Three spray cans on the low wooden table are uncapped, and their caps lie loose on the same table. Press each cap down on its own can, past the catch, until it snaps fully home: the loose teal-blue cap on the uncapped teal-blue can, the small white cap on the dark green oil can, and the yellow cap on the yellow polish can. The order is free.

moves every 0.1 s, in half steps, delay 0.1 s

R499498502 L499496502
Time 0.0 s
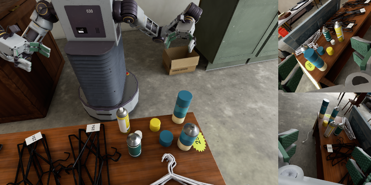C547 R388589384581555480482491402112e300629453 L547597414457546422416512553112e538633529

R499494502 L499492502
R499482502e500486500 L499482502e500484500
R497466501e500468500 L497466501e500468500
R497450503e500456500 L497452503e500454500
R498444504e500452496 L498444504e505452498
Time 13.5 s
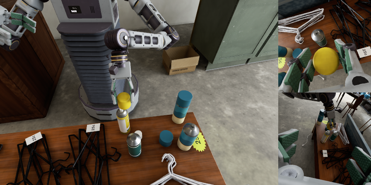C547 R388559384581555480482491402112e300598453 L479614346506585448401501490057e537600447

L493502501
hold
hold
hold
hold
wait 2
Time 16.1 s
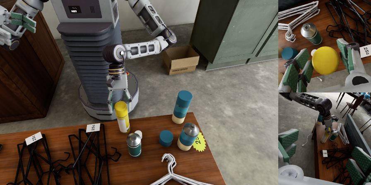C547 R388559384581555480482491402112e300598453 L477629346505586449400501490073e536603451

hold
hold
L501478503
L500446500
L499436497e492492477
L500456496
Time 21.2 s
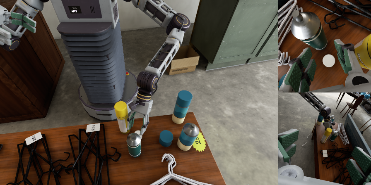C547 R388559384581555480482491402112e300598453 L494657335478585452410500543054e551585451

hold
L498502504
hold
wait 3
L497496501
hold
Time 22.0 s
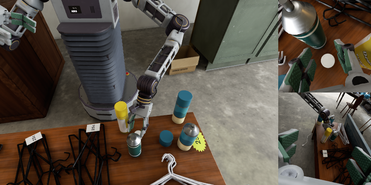C547 R388559384581555480482491402112e300598453 L494660335478585452410501543054e551585451

hold
hold
L500512500
L500530500e490506492
L499550502e488508488
L502554501e487506484
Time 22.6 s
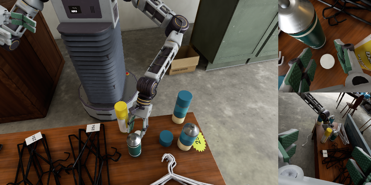C547 R388559384581555480482491402112e300598453 L494664335478585452410501543054e550586449

L501550503e486508486
L499534502e488506488
L498518504e492504492
hold
hold
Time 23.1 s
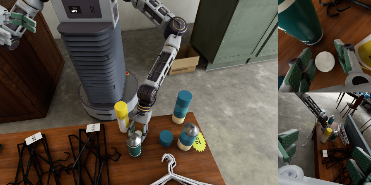C547 R388559384581555480482491402112e300598453 L494675335478585452410501543054e548587447

L499494502500500500484
hold
hold
hold
hold
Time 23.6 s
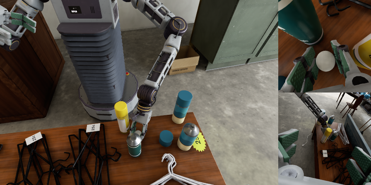C547 R388559384581555480482491402112e300598453 L494674335478585452410501543039e548587447

hold
L500482500500498500500
L500462500500494500500
L500434500500490500500
L497416501500488500500
L496402498500486500500
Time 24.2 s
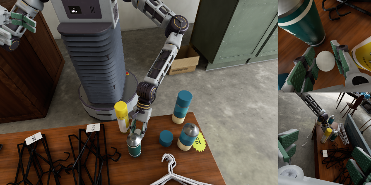C547 R388559384581555480482491402112e300598453 L494665335480585451407500538039e551583449

L499398497500484500500
L498396495500482500500
L497398492500482500500
L498400490500484500500
L498408490500486500500
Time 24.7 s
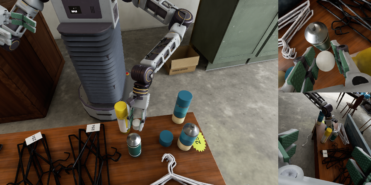C547 R388559384581555480482491402112e300598453 L494640333488585448403501523039e554576448

L497428492500490500500
L497450492500492500500
L497474497
L498488499
hold
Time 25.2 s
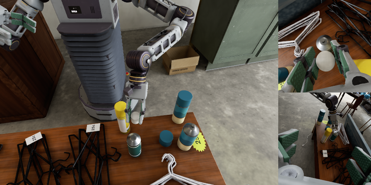C547 R388559384581555480482491402112e300598453 L493626331492585447401501516039e554574446

hold
L496498488
L493500471
L490504450
L489506437
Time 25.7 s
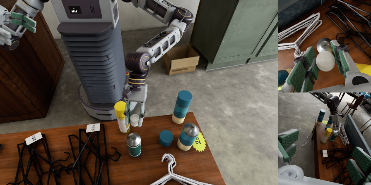C547 R388559384581555480482491402112e300598453 L492627326492585448401501516039e550575442

L488516439
L491524455
L495526476
L499522493
L499520502
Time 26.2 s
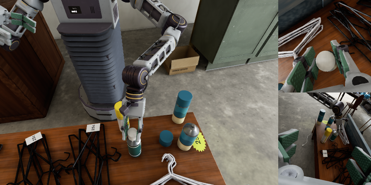C547 R388559384581555480482491402112e300598453 L490633315492585448401501516040e543579435

L501516503
L499508502
hold
hold
L501500503500500500514
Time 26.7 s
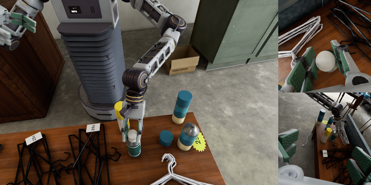C547 R388559384581555480482491402112e300598453 L490636315492585447401501516041e542580435

hold
hold
hold
L499478502
L498448499
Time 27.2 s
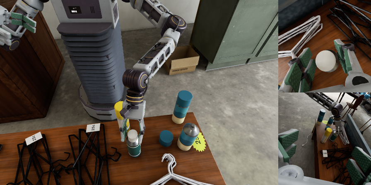C547 R388559384581555480482491402112e300598453 L490635315492585448401501516055e543580435

L499436497
L497454497
L496480498
hold
hold
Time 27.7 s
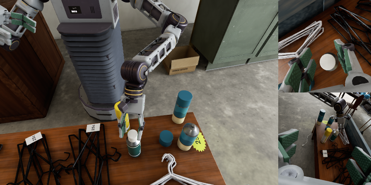C547 R388559384581555480482491402112e300598453 L490626314492585448401501516055e543577434

L499496502500500500460
L499496502500500500460
L499496502500500500460
L501498503500500500460
L501498503500500500475
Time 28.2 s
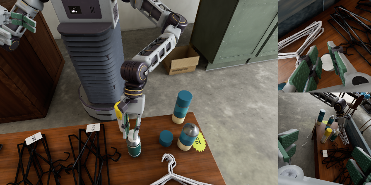C547 R388559384581555480482491402112e300598453 L490626314492585448401501517004e543577434

hold
L499498502
L499506502
L499516502
L499524502
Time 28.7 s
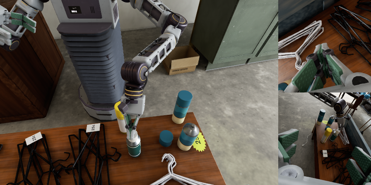C547 R388559384581555480482491402112e300598453 L490628315492585448401501516000e543578434

L499524502
L500536504
L500548504
L500558504
L500566504
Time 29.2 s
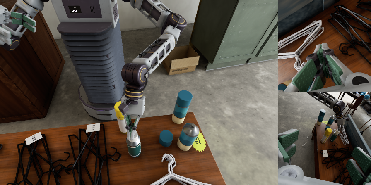C547 R388559385581555480482491402112e300598453 L490629315492584446401501516000e542579434

L500568504
hold
hold
L500552504
L498532504
L498498504
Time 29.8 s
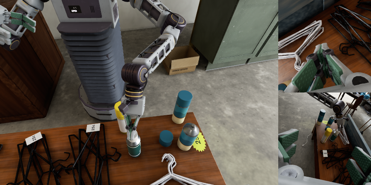C547 R388559385581555480482491402112e300598453 L490629315492584447401501516000e542579434

L500466506502496501516
L517446511497486501500
L538442518494474500539
L553468524492466499500
L560492523492464499531
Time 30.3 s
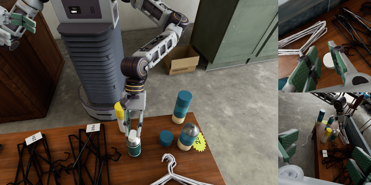C547 R388559384581555480482491402112e300598453 L495621317499584445400501504043e547575437

L564508522494464498500
L562514523494464498536
L560518523494462498500
L558522522494462498500
L556526521494464498500e504504510
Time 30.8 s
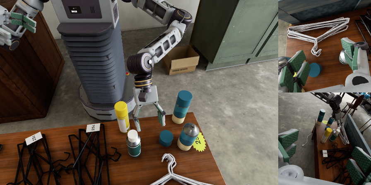C547 R388559384581555480482491402112e300598453 L511624322519580443405502470088e551576443

L552532521494464498500e501506507
L550538521492464499500
L546544519493464497500
L547554517494468498500
L541564515496476498500
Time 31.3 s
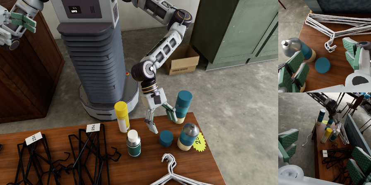C547 R388559384581555480482491402112e300598453 L525634327539576448419501441088e551579446

L535578515498486499500
L523582512
L513570510
L507548505
L499522502
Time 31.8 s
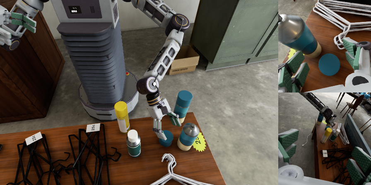C547 R388559384581555480482491402112e300598453 L532654330543575451424500434088e549584447

hold
hold
hold
hold
L501512503
L501530503
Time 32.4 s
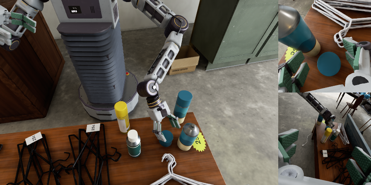C547 R388559384581555480482491402112e300598453 L532656330543575450424500435088e548585447

L499548502
L499552502
L499548502
L499534502
L497516501
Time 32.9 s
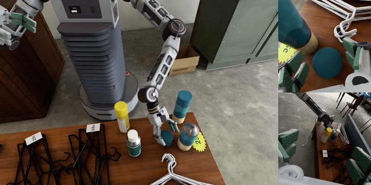C547 R388559384581555480482491402112e300598453 L532669330543575451424501434088e545590446

L499502502
hold
L499496502500500500477
hold
hold
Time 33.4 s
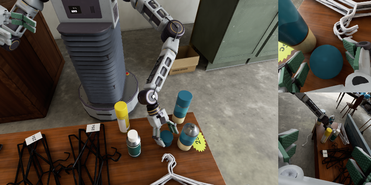C547 R388559384581555480482491402112e300598453 L532670330543575451424501435080e544590446

hold
hold
hold
L499480502
L499460502
L502432501
